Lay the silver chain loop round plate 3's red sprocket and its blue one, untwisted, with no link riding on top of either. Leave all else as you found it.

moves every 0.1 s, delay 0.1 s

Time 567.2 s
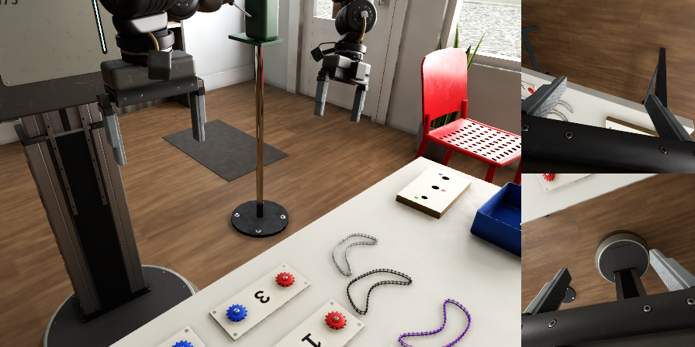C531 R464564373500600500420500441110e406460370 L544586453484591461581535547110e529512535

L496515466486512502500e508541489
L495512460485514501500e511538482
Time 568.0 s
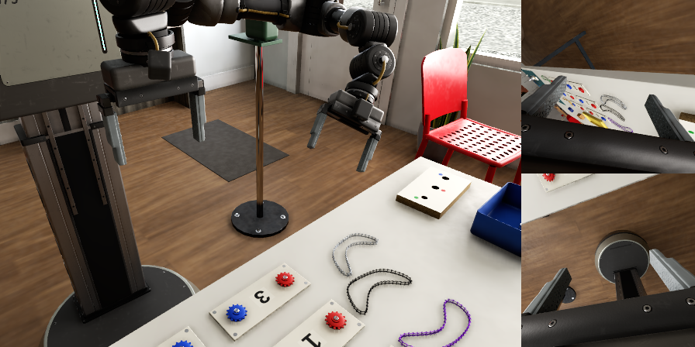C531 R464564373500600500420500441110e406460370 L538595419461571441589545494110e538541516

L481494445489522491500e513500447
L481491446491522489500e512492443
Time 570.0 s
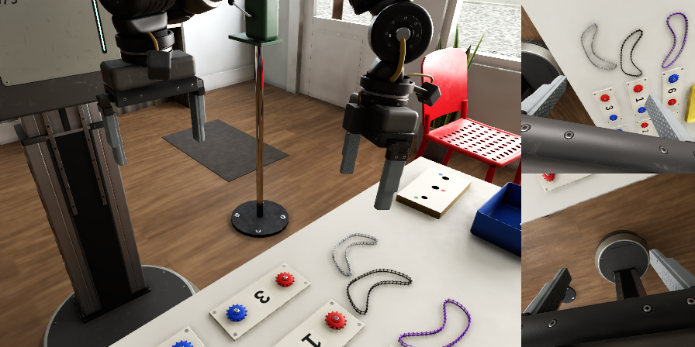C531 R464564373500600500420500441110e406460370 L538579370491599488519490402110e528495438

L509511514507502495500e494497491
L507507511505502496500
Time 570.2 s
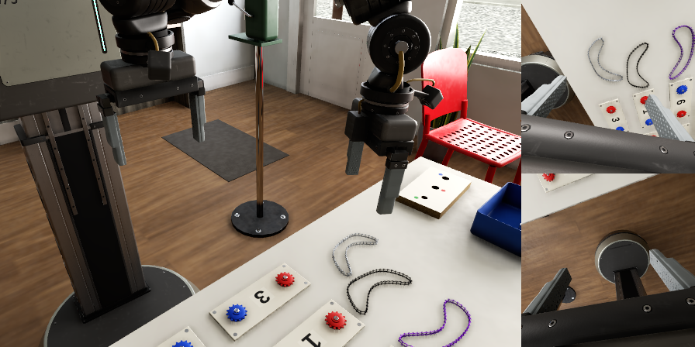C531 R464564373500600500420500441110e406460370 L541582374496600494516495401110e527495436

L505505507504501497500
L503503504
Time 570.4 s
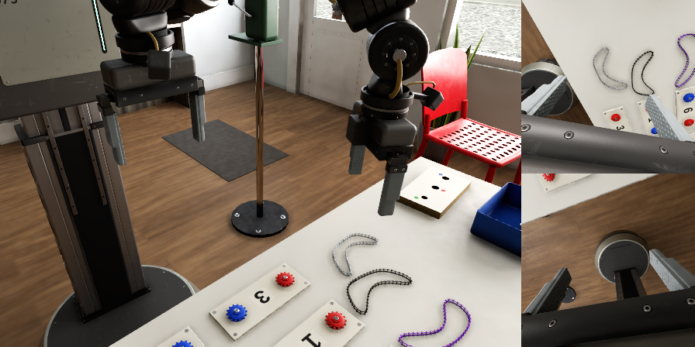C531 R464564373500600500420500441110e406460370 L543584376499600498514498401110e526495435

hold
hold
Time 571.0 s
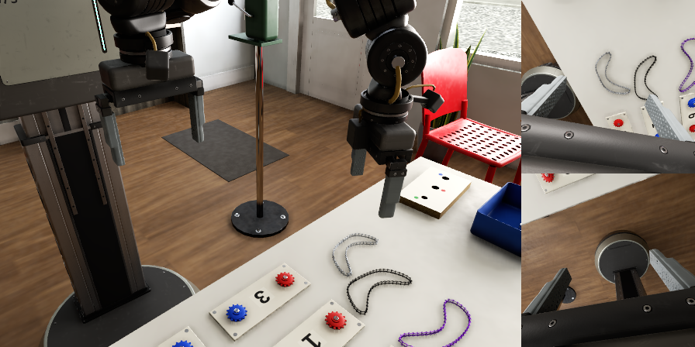C531 R463564372500600500419500441110e406460370 L543586377500600500513500401110e526495434

R489501474500507500500 L499532500500502500460
R488500470500508500500 L499532500500502500460e506525499
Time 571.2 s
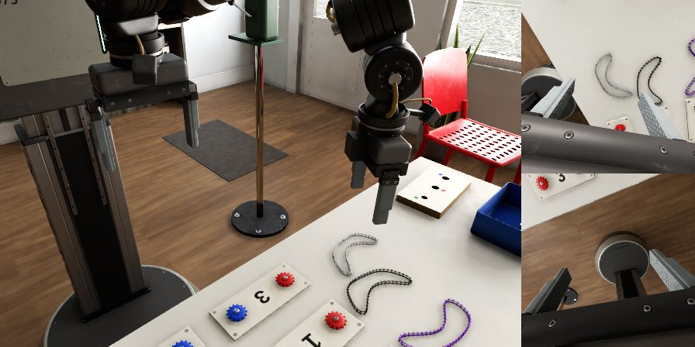C531 R461564368500600500417500445110e404460368 L543592377500600500512500401082e527500434

R486500468500508500500 L499530501500501500460e506526500
R485499466500509500500 L499527501500501500460
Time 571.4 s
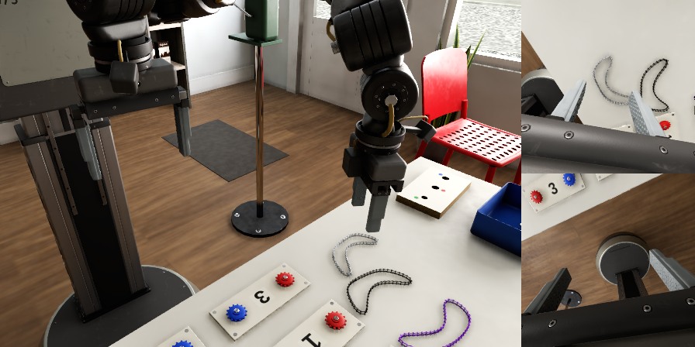C531 R459564361500600500414500449110e402460364 L543599377500600500511500401053e528505433

R485500466500509500500 L499524501500501500467
R486500468500508500500e487503480 L499519500
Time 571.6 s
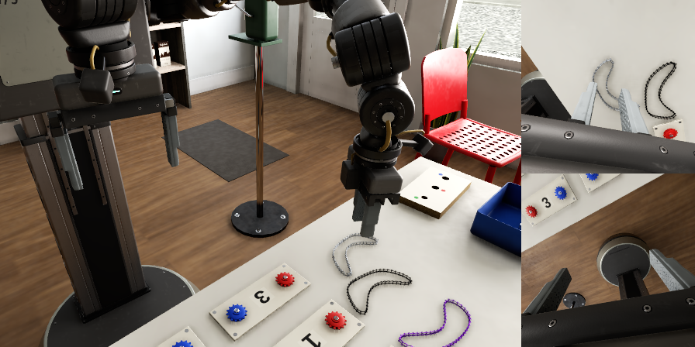C531 R456564355500600500411500455110e399460361 L543604377500600500510500401024e529510433

R488500471500507500500e488506479 L500516500
R491499477500506500500e490505484 L500512500
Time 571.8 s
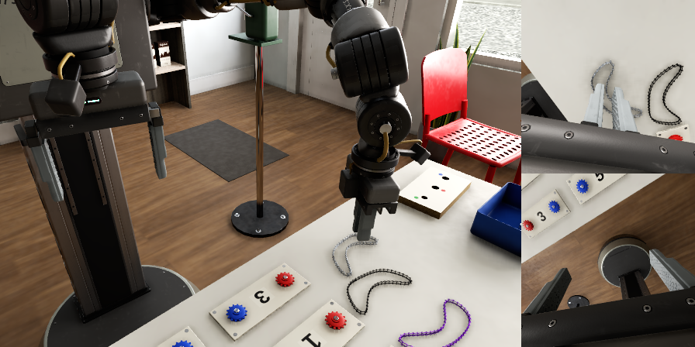C531 R453564348500600500408500460110e396460357 L543608377500600500510500400013e529512432

R493500483500504500500e493504490 L500509500
R496499491499502500500e497501496 L500504500
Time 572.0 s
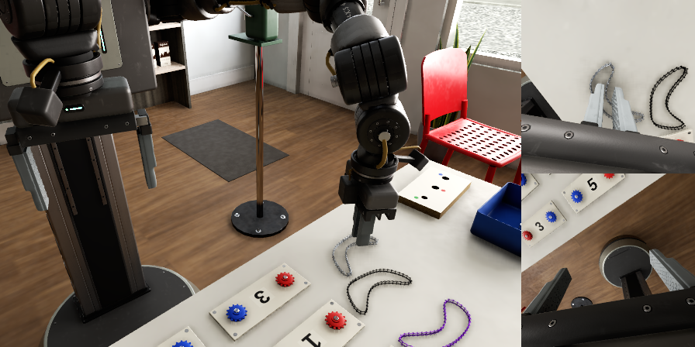C531 R451564344500600501407500464110e394462353 L543610377500600500510500400013e529514432

hold
hold
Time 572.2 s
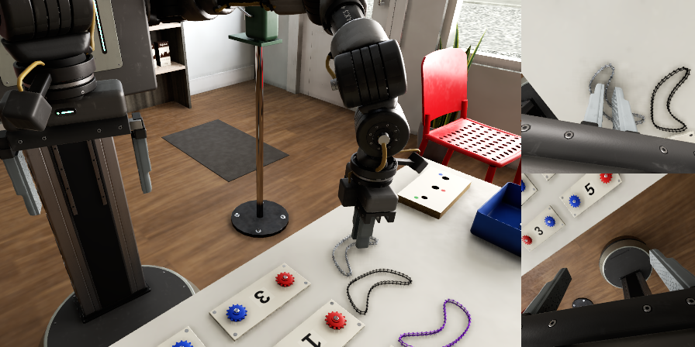C531 R451564342500600500407500465110e393462352 L543611377500600500510500400013e529515432

hold
L500500500
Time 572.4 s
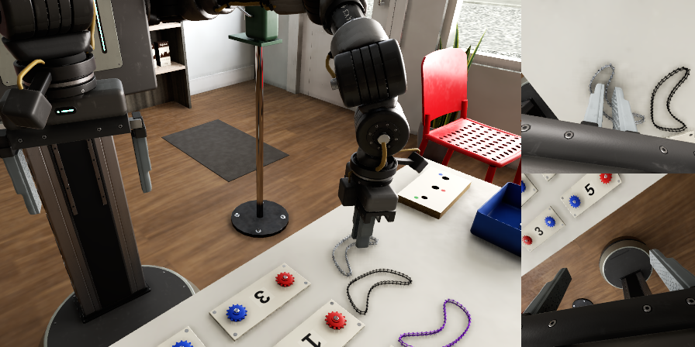C531 R450564342500600500406500465110e393462352 L543611377500600500510500400013e529515432

L500501500
R500500500 L501502500500501500500
L501502500
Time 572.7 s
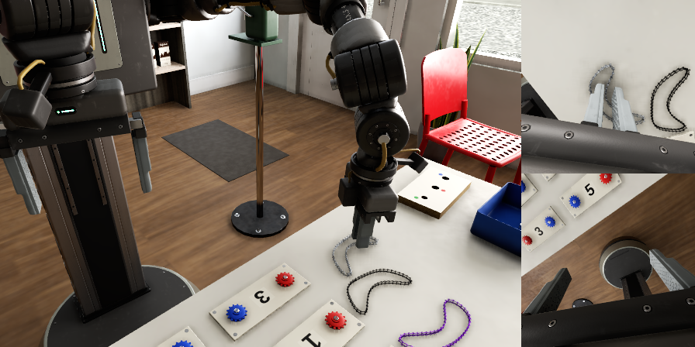C531 R450564342500600500406500465110e393462352 L543611377500600500510500400013e529515431

L501503500
L500504500
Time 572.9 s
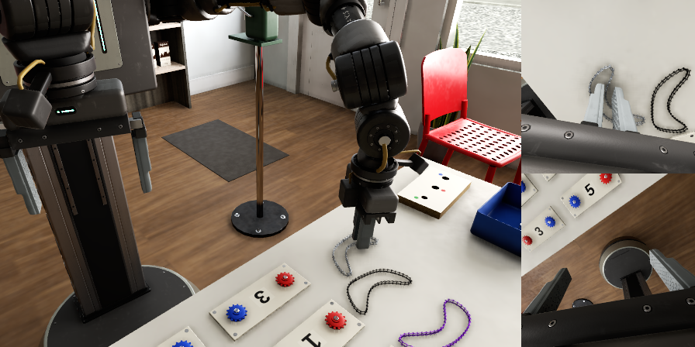C531 R451564342500600500406500465110e393462352 L543612377500600500509500400013e529515431

L500505500
L500504500
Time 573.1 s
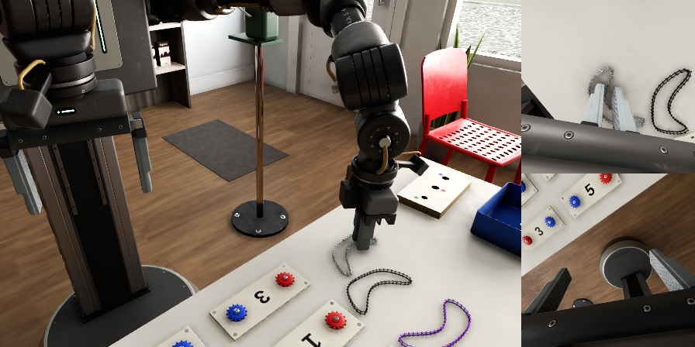C531 R451564342500600500406500465110e393462352 L543613377500600500509500400013e529516431

L500504500
L500500500
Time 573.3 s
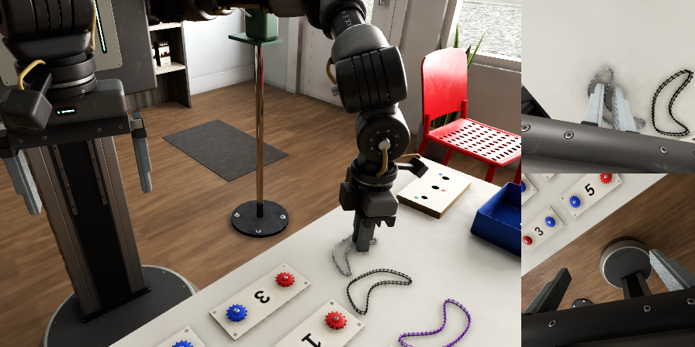C531 R451564342500600500406500465110e393462352 L543613377500600500509500400013e529516431

hold
hold
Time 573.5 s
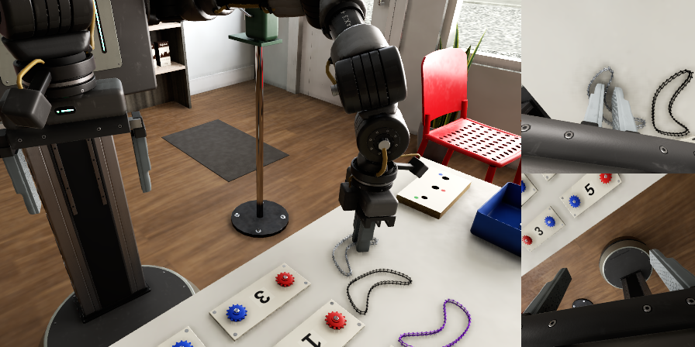C531 R450564342500600500406500465110e393462352 L543613377500600500509500400013e529517431

hold
hold
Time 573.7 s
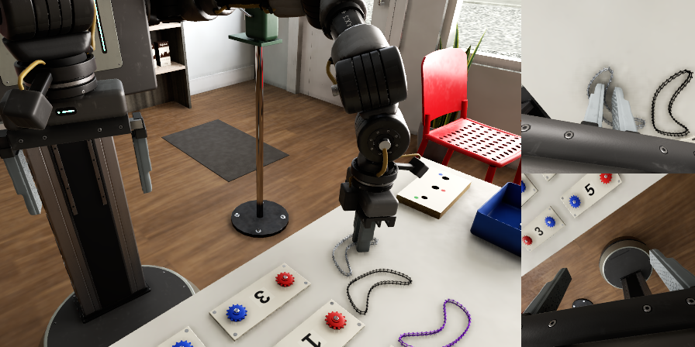C531 R451564342500600500406500465110e393462352 L543613377500600500509500400013e529516431

hold
L499500501500500500487
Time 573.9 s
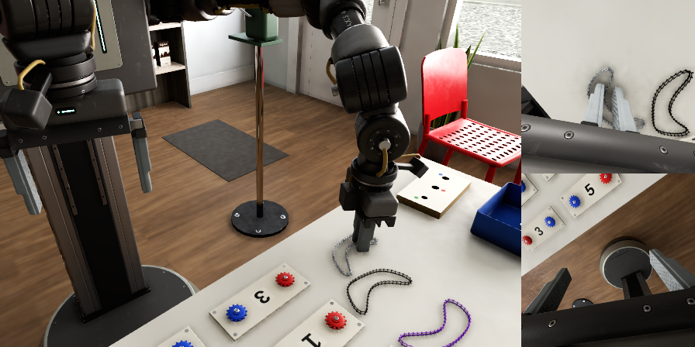C531 R451564342500600500406500465110e393462352 L543613377500600500509500400013e529516431

hold
hold
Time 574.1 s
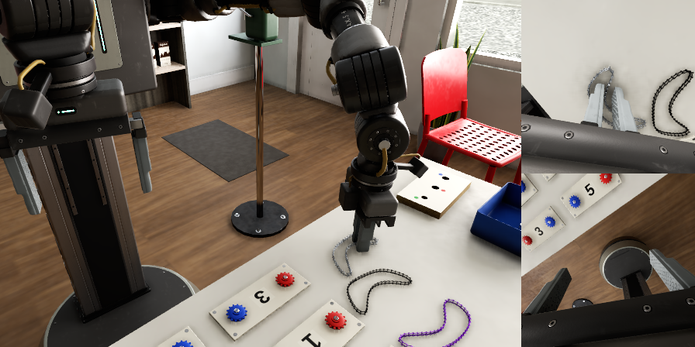C531 R451564342500600500406500465110e393462352 L543613377500600500509500400012e529516431

L500500500
hold
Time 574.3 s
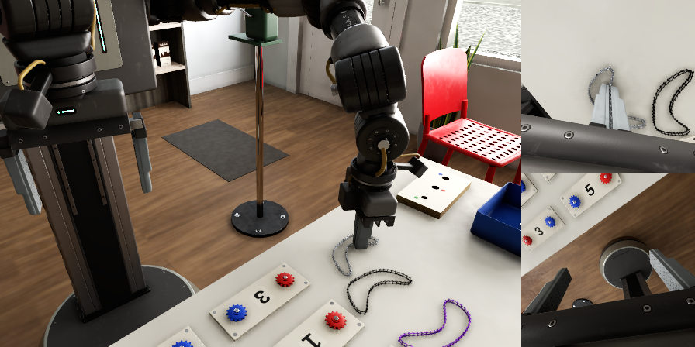C531 R451564342500600500406500465110e393462352 L543613377500600500509500400001e529516431

hold
R499500498 L499494500
